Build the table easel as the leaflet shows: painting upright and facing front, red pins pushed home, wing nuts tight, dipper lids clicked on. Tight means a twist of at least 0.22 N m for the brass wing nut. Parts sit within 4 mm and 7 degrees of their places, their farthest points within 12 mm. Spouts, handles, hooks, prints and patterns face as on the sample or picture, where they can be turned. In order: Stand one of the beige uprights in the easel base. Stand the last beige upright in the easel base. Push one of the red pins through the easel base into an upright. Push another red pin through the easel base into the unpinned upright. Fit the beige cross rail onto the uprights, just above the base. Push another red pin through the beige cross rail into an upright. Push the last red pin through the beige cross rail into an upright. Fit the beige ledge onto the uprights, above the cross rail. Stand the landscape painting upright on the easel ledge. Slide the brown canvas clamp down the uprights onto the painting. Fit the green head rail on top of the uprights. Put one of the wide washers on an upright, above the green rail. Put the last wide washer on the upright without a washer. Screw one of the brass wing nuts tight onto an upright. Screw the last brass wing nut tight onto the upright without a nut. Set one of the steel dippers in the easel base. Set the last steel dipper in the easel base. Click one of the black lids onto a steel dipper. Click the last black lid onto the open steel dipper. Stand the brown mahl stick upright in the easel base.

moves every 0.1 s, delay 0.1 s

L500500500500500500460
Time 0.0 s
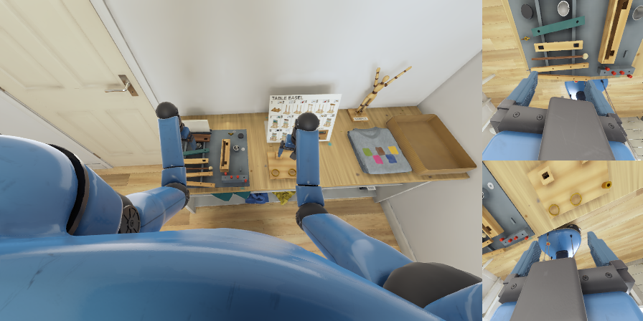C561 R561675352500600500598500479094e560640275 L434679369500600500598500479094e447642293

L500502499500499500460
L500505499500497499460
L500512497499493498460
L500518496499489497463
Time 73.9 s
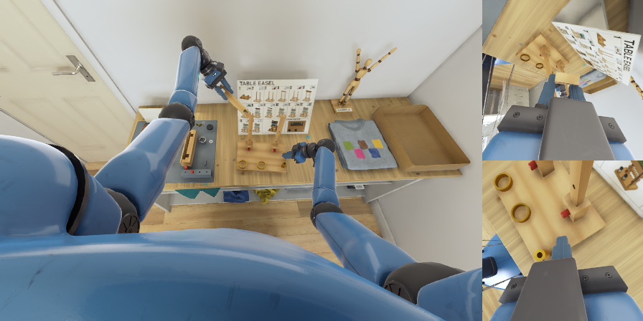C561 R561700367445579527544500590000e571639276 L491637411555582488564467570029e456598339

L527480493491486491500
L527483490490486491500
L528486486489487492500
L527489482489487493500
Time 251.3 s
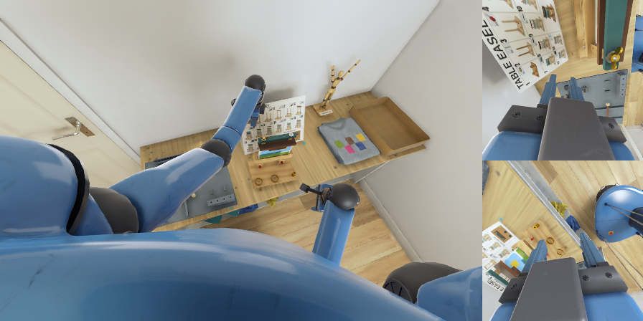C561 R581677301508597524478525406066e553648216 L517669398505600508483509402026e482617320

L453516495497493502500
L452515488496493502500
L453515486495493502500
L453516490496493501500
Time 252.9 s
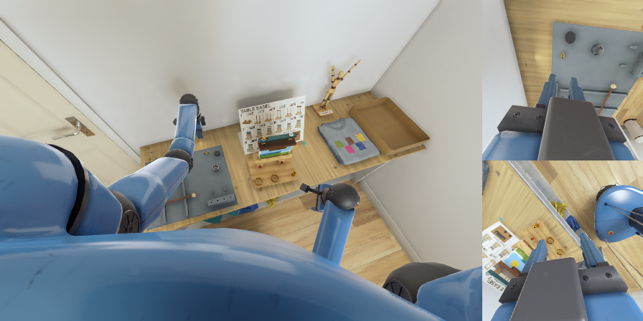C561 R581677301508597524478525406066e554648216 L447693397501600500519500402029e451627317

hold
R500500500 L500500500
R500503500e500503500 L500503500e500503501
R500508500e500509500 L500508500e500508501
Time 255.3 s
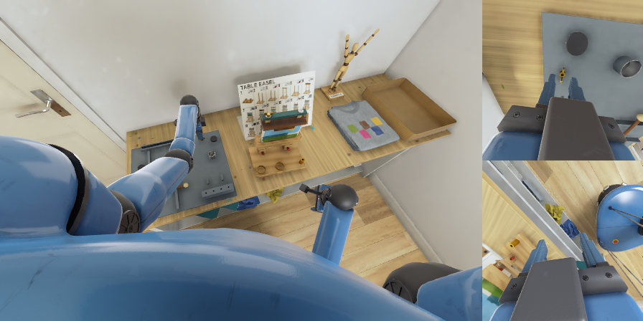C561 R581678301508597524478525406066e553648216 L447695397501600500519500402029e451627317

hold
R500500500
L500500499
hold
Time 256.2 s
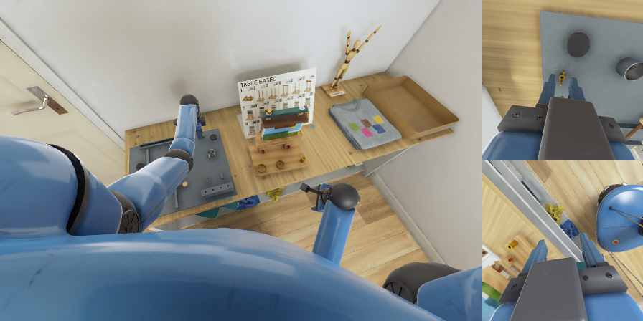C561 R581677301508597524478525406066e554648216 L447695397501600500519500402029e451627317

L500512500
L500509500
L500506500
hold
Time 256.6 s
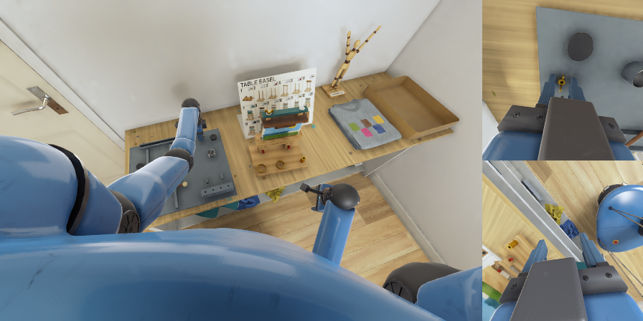C561 R581677301508597524478525406066e554648216 L447700396500600500520500402029e451626318

L500500500
L500500500500500500471
hold
hold
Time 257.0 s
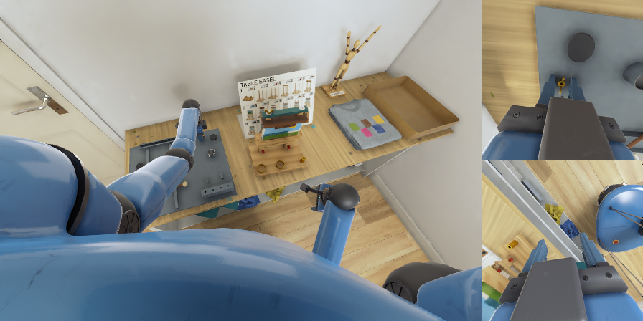C561 R581677301508597524478525406066e554648216 L447700397500600500520500402029e451626318

hold
hold
hold
hold
L500495500
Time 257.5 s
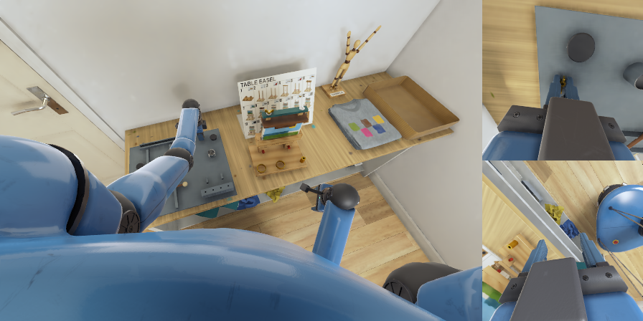C561 R581677301508597524478525406066e554648216 L447700397500600500520500402012e451626318

L500489500
L502479500500499500500
L506470500500497500500
L518467500500492499500
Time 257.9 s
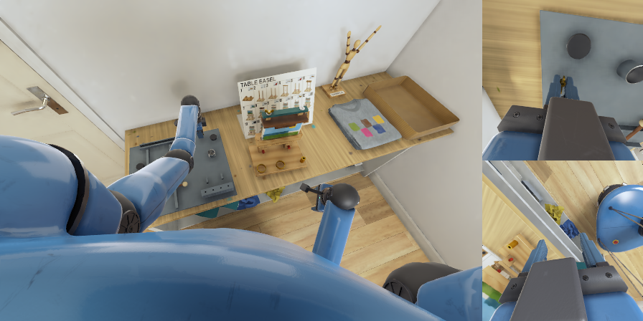C561 R581677301508597524478525406066e554648216 L448693397500600500521500402012e451627317

L531469499500487498500
L539474498500484498500
L542479498500482498500
L544480499500482498500
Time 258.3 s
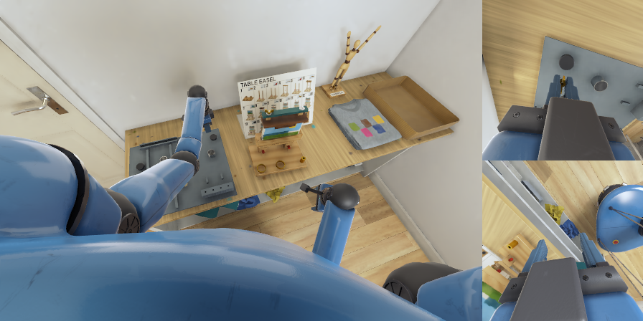C561 R581677301508597524478525406066e554648216 L462681396502600501541500409012e456628316

L544480499500482498500
L544479499500482498500
L544479499501481498500
L544477500501481498500
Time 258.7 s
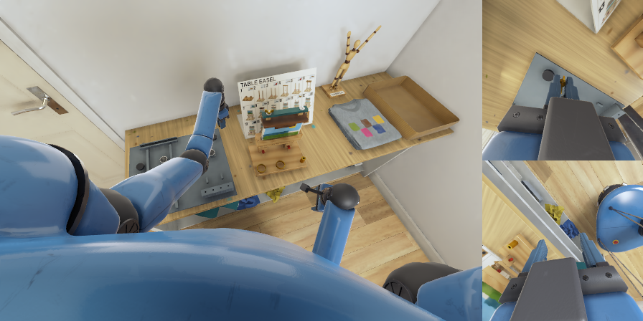C561 R581677301508597524478525406066e554648216 L481672396504600502565499424012e464627317

L544476501501482498500
L544475502501482498500
L543475502501482498500
L542474503501482498500
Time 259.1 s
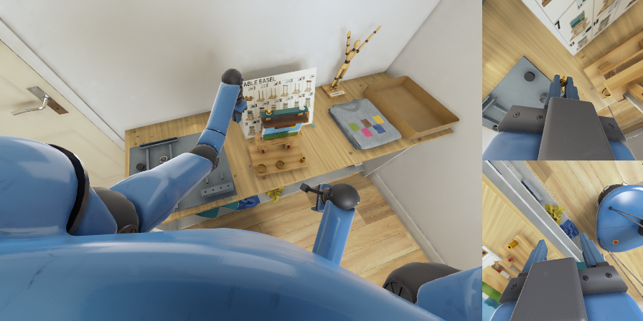C561 R581677301508597524478525406066e554648216 L499663396505600505581499442012e473623319

L542473504501482498500
L541472504501482498500
L539472504501481498500
L539472503501481498500
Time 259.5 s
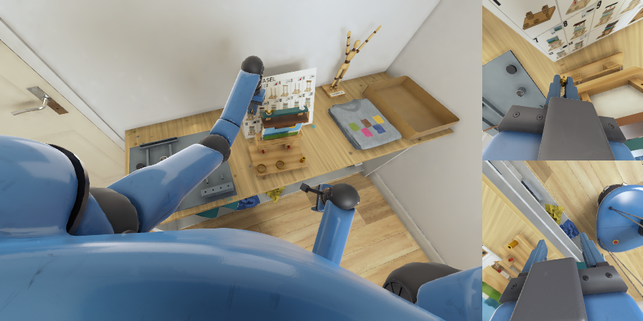C561 R581677301508597524478525406066e554648216 L519649398506599508595497470012e483614323

L539472501501482499500
L539472498500482499500
L539473496499482498500
L539473492498482499500
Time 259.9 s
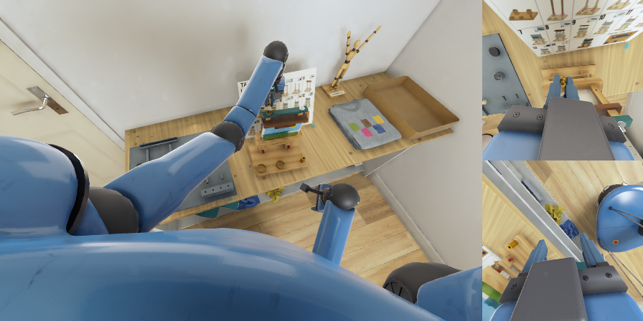C561 R581677301508597524478525406066e554648216 L537637398505599510600495498012e493603326

L538474488497482500500
L538475483496482500500
L537477479495482500500
L534481476495484501500
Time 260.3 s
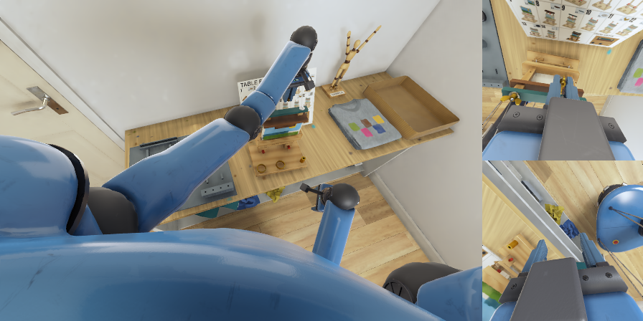C561 R581677301508597524478525406066e554648216 L554626392503600506597496525012e504588326

L529487475496486501500
L521495481497489501500
L511503489498493501500
L504505495
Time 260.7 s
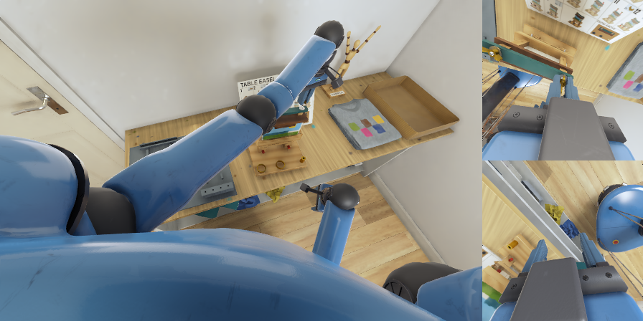C561 R581677301508597524478525406066e553649216 L564622384500600501590499543012e512578324

L501503499499499500500
hold
hold
L499502499
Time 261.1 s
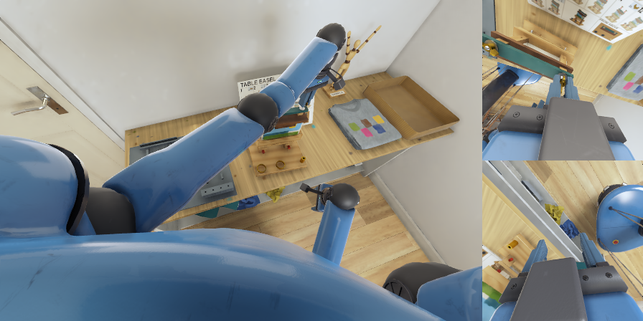C561 R581677301508597524478525406066e554648216 L566623382500600500589500545012e513576323

L498504498501501500500
L499506499
L500507500
L500506500
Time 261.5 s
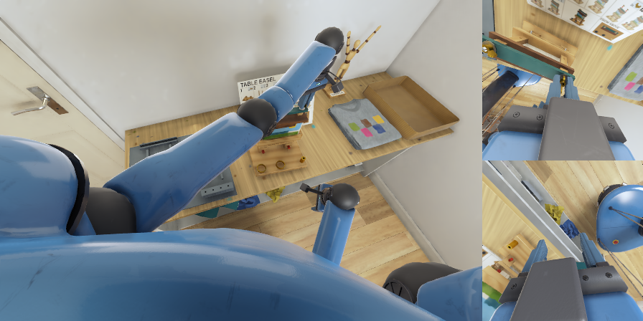C561 R581677301508597524478525406066e554648216 L565625382500600501590500545012e513579323

L500506500500502500500
L500503500500511500500
L499502500500524500500
L500502500500538500500
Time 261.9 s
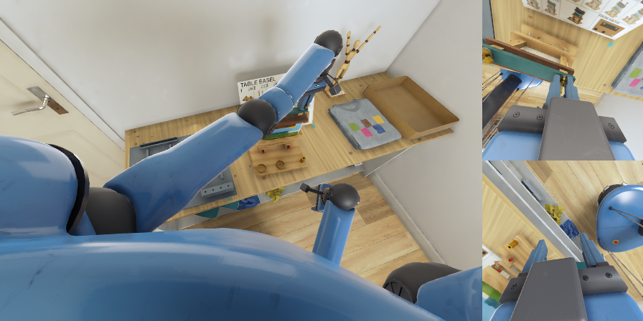C561 R581677301508597524478525406066e554648217 L565627382500600501594500534012e513580323

L500502500499549500500
L500502500500554500500
L500502500500556500500
L500502500500556500500
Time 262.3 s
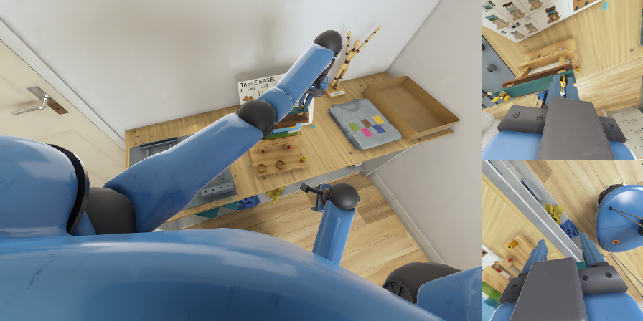C561 R581677301508597524478525406066e554648216 L565627382500600501592500462012e513580323

L500502500500555500500
L500502500500555500500
L500502500500556500500
L500502500500556500500
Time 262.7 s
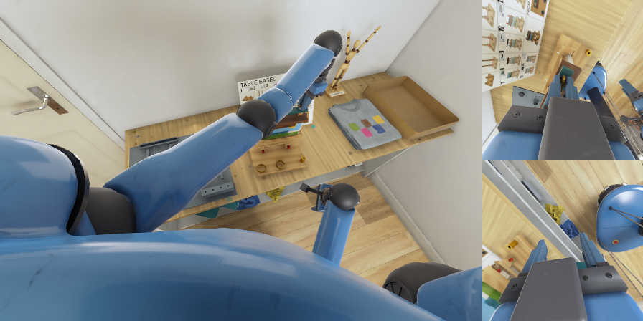C561 R581677301508597524478525406066e554648216 L565627382500600501534501406012e513580323

L500502499500556500500
L500502499500555500500
L500502500500555500500
L500502500500556501500
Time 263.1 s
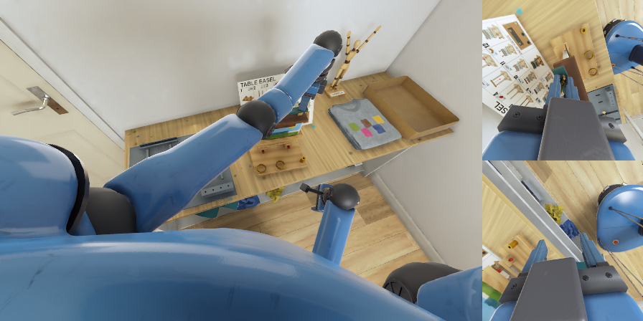C561 R581677301508597524478525406066e554648216 L565627382500600501454501411012e513581323

L500502499500556500500
L500502499500555500500
L500502500500555500500
L500502500500556500500
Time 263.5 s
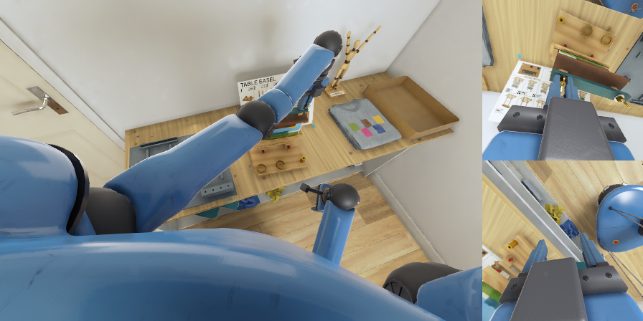C561 R581677301508597524478525406066e554648216 L565627382500600501403500475012e513581323

L500502500500554500500
L500502500500544500500
L500502500500532500500
L500502500500518500500
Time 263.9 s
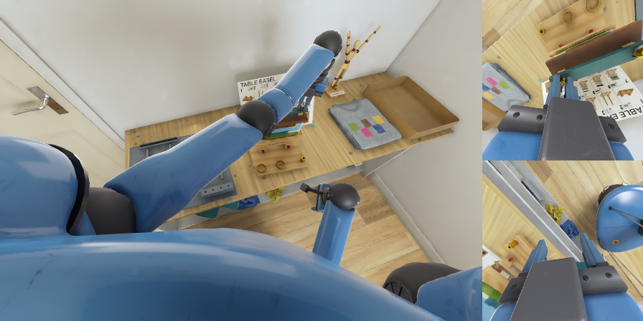C561 R581677301508597524478525406066e554648216 L565627382500600501410500544012e513581323

hold
hold
L500501500
L500500500499500500529
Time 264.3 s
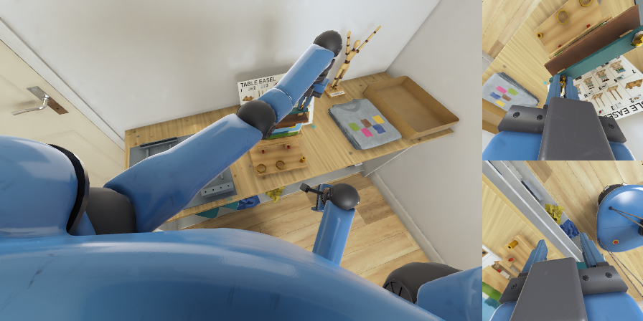C561 R581677301508597524478525406066e554648217 L565627382500600501415500553012e513581323

hold
L500500500500500500500
hold
hold
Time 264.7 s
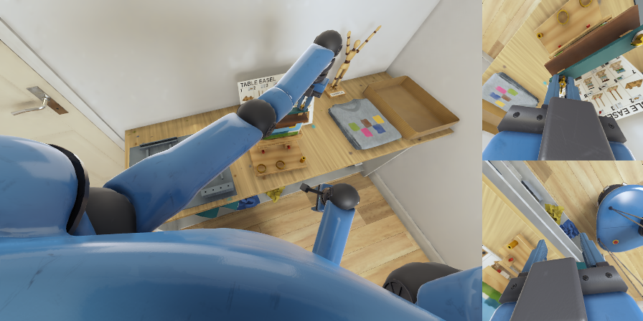C561 R581677301508597524478525406066e554648216 L565627382500600500415500553023e513580323

L500499500
L500499500500498500500
L500499500500489500500
L500500500500477500500
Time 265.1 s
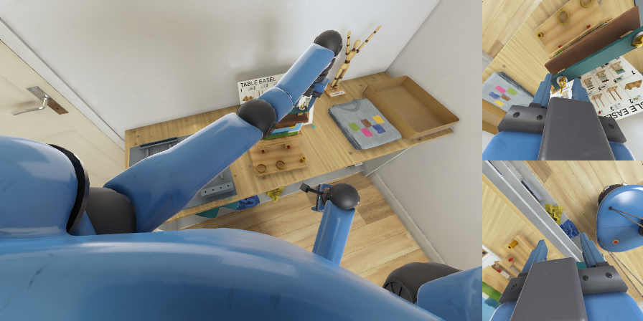C561 R581677301508597524478525406066e554648216 L565627382500600500415500552041e513580323

L500500500500463500500
L500499500500452500500
L500499500500448500500
L500499500500447500500
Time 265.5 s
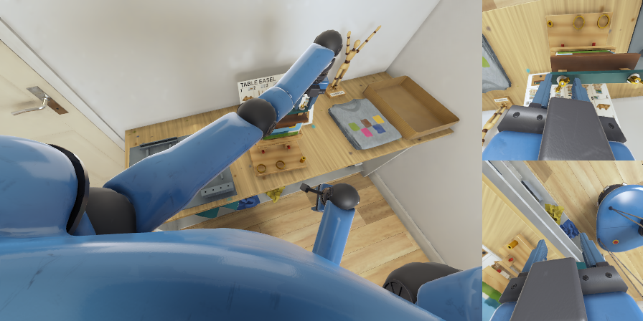C561 R581677301508597524478525406066e554648216 L565627382500600500400500492041e513579323

L500499500500447500500
L500499500500447500500
L500500500500447500500
L500500500500446500500
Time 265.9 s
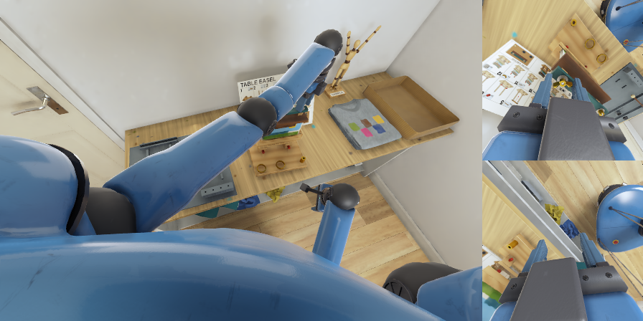C561 R581677301508597524478525406066e554648216 L565627382500600500437500423041e513579323

L499499500500446500500
L499499499500447500500
L500500499500447500500
L500500500500447500500
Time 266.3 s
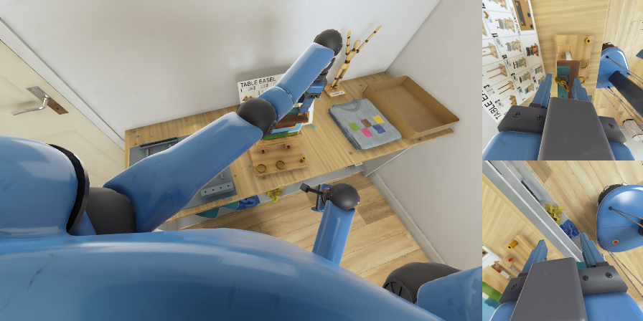C561 R581677301508597524478525406066e554648216 L565627382500600500503500400041e513579323

L500499500500447500500
L500499500500447500500
L500499500500447500500
L500499500500447500500
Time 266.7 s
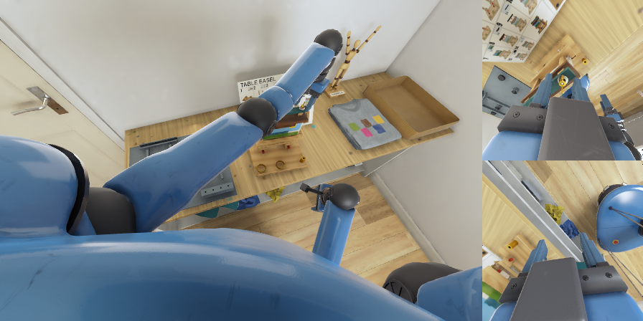C561 R581677301508597524478525406066e554648216 L565627382500600500574500433041e513579323

L500499500500446500500
L500500500500446500500
L500500500500447500500
L500500500500447500500
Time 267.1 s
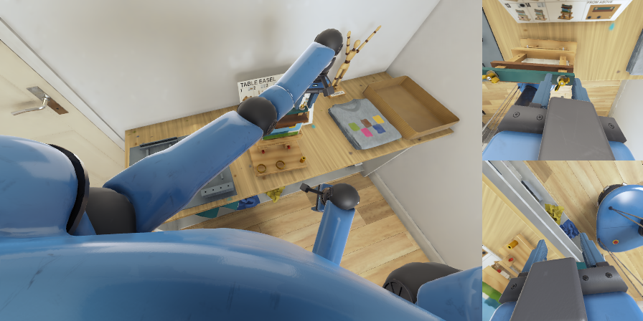C561 R581677301508597524478525406066e554648216 L565627382500600500598500518041e513578323

L500499499500447500500
L499499499501447500500
L499500500501447500500
L500500500500447499500
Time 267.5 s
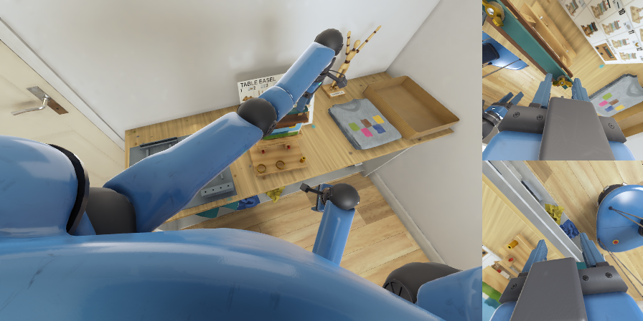C561 R581677301508597524478525406066e554648216 L565626382500600500555500584041e513579323

L500499500500447499500
L500499500500449500500
L500499500500458500500
L500499500500470500500
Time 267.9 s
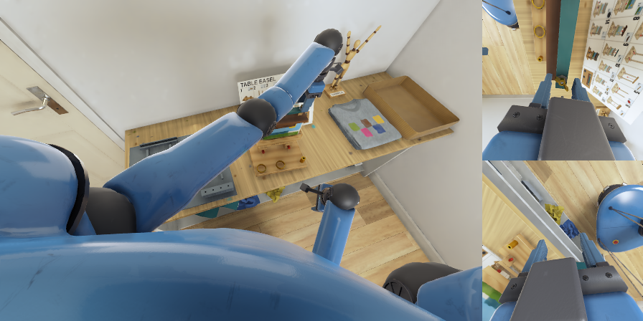C561 R581677301508597524478525406066e554648216 L565626382500600500481500598041e513579323

L500500500500484500500
L500500500500495500500
hold
L500499500500500500460
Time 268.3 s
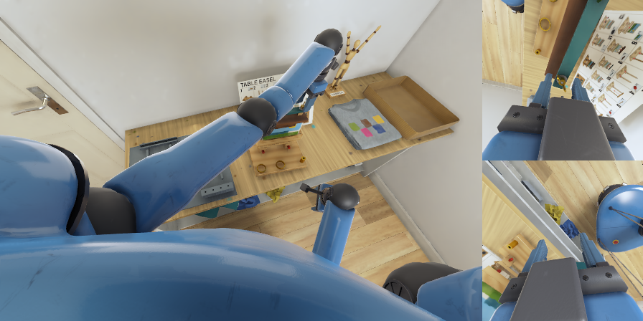C561 R581677301508597524478525406066e554648216 L565626382500600500461500592041e513579323

hold
hold
hold
hold
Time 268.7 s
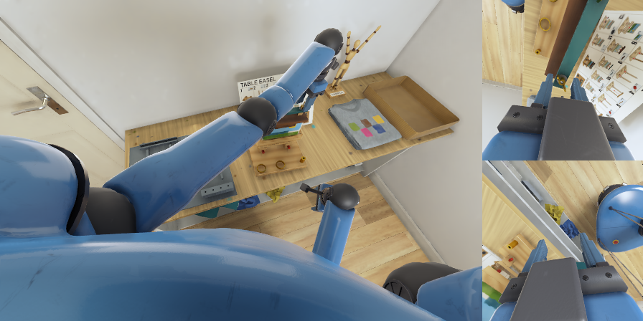C561 R581677301508597524478525406066e554648216 L565626382500600500461500592037e513579323

hold
hold
hold
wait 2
L500500500500511500500
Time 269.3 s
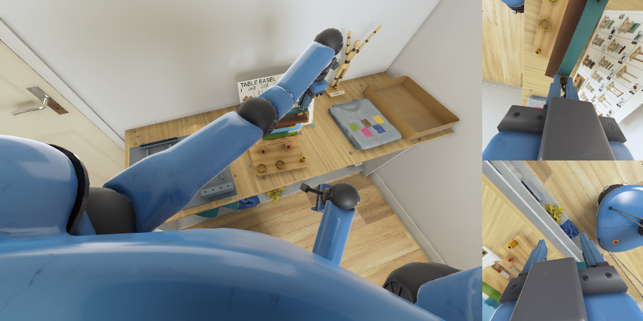C561 R581677301508597524478525406066e554648216 L565626382500600500461500592012e513579323

L500500499500524500500
L500500499500538500500
L500500500500548500500
L500500500500552500500
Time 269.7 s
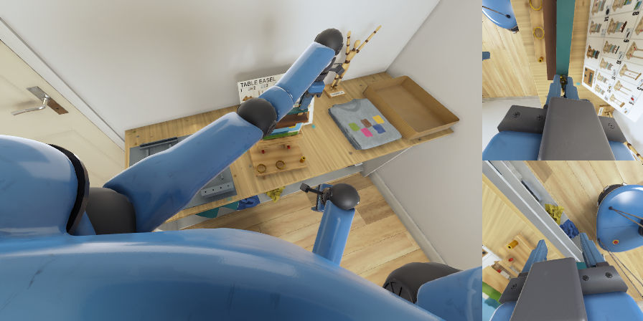C561 R581677301508597524478525406066e554648216 L565626382500600500503500600012e513579323

L500500500500553500500
L500500500500553500500
L500500500500554500500
L500500500500554500500
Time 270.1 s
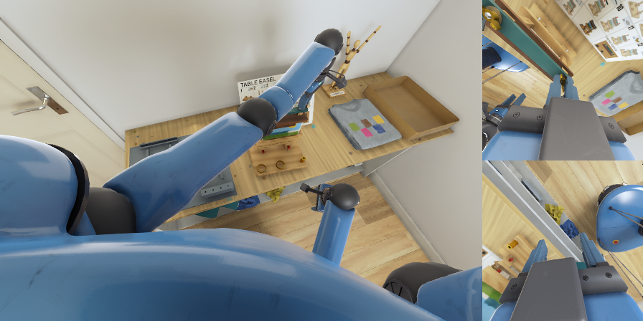C561 R581677301508597524478525406066e554648216 L565626382500600500574500567012e513579323

L500500500500553500500
L500500500500553500500
L500500500500553500500
L500500500500553500500
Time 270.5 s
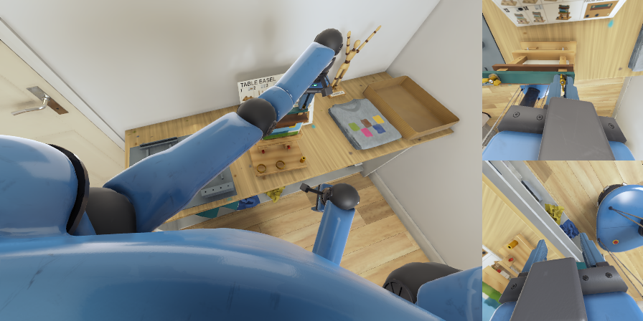C561 R581677301508597524478525406066e554648216 L565626382500600500600500492012e513579323

L500500500500553500500
L500500500500554500500
L500500499500554500500
L500500499500553500500
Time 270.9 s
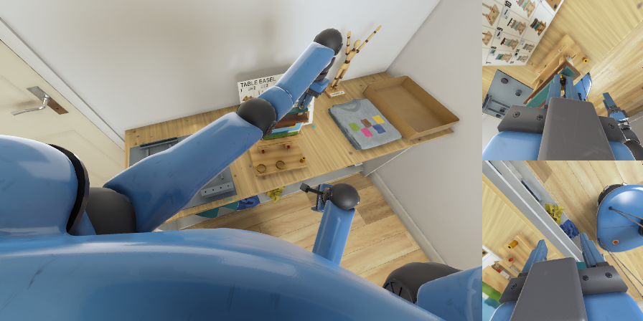C561 R581677301508597524478525406066e554648216 L565626382500600500563500422012e513579323

L500500500500553500500
L500500500500553500500
L500500500500553500500
L501500499500554501500
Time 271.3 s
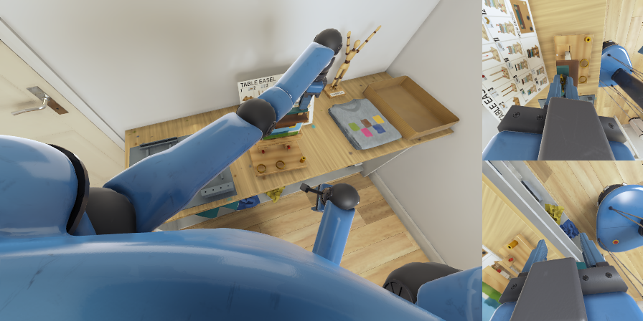C561 R581677301508597524478525406066e554648216 L565626382500600500487500401012e513580323

L500500499500554500500
L500500499500553500500
L500500500500553500500
L500500500500553500500
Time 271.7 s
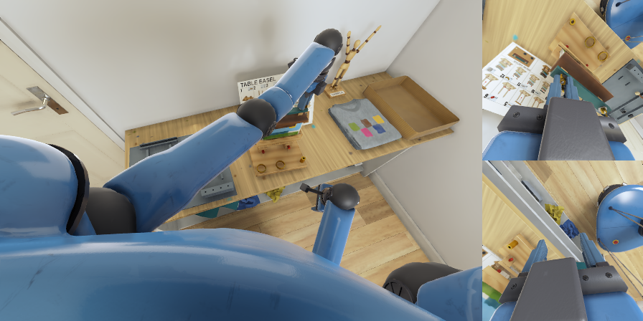C561 R581677301508597524478525406066e554648216 L565626382500600500419500441012e513580323

L500500500500553500500
L500500500500553500500
L500500500500552500500
L500500500500542500500
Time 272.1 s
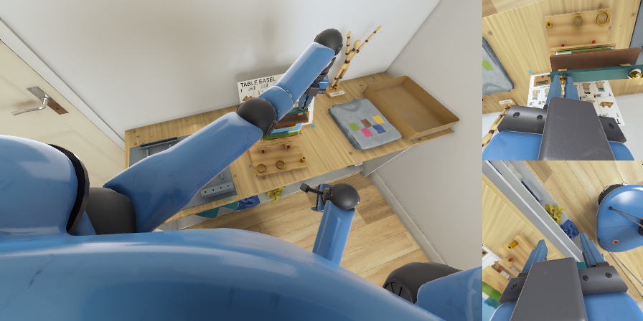C561 R581677301508597524478525406066e554648216 L565626382500600500402500517012e513579323

L500500499500530500500
L500500499500516500500
L500500500500506500500
hold
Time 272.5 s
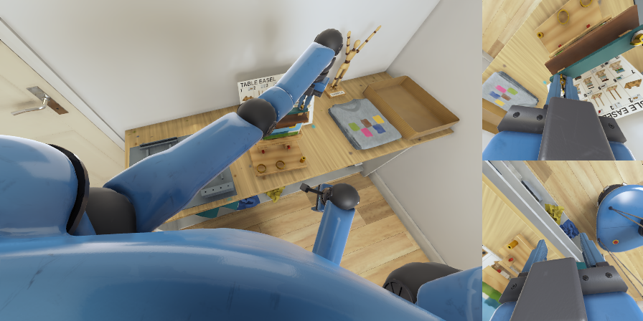C561 R581677301508597524478525406066e554648216 L565626382500600500415500552012e513579323

hold
L500500500500499500529
hold
L500500500500500500500
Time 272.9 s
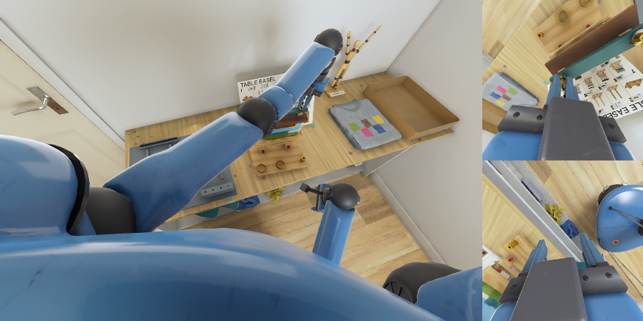C561 R581677301508597524478525406066e554648216 L565626382500600500415500553012e513579323

hold
hold
hold
hold
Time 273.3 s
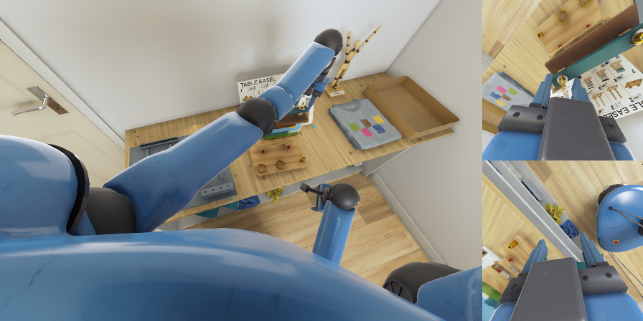C561 R581677301508597524478525406066e554648216 L565627382500600500415500553041e513579323

hold
L499500499500498500500
L500500500500486500500
L500500500500471500500
L500499500500458500500
